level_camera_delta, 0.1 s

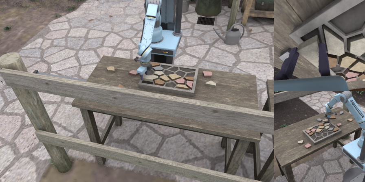R 0 1097 1316, 0 100 1, 58 -1 82, 45. Base. Camera 1184, -4 69 72, 100 6 0

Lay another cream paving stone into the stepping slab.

R501508501500500500491 B500500500
